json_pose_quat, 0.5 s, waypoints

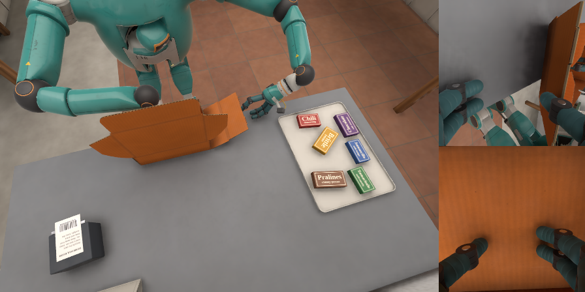R 440 -27 19, 1 -1 -100, -1 -100 1, 55, tips 0 -36 145, 12 35 146, -12 36 147. L 448 316 51, -1 -76 -65, -1 -65 76, 64, tips 0 41 145, 12 -40 147, -12 -40 146. Base. Camera 862 90 753, -39 9 -92, 26 96 -1
{"right": {"position": [0.440, -0.027, 0.019], "rotation": [0.004, 1.000, -0.006, 0.003], "gripper": 0.055, "thumb": [0.000, -0.036, 0.145], "index": [0.012, 0.035, 0.146], "middle": [-0.012, 0.036, 0.147]}, "left": {"position": [0.448, 0.316, 0.051], "rotation": [0.416, 0.910, -0.008, -0.003], "gripper": 0.064, "thumb": [0.000, 0.041, 0.145], "index": [0.012, -0.040, 0.147], "middle": [-0.012, -0.040, 0.146]}, "base": [0.000, 0.000, 0.000]}

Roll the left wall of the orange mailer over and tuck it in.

{"right": {"position": [0.440, -0.028, 0.012], "rotation": [0.002, 1.000, -0.005, 0.003], "thumb": [0.000, -0.036, 0.146], "index": [0.012, 0.036, 0.147], "middle": [-0.012, 0.036, 0.148]}, "left": {"position": [0.450, 0.213, 0.080], "rotation": [0.447, 0.895, -0.006, -0.002], "index": [0.012, -0.039, 0.146], "middle": [-0.012, -0.041, 0.146]}}
